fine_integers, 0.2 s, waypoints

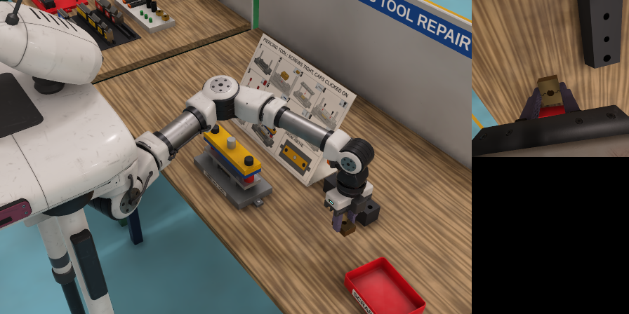R 729 -245 87, 0 0 -100, 100 -4 0, 36. Base. Camera -26 -871 1140, 42 62 -66, 82 -57 -1
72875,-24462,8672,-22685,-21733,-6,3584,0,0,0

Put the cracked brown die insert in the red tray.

71787,-29953,8572,-23014,-21477,89,2579,-2,4,0
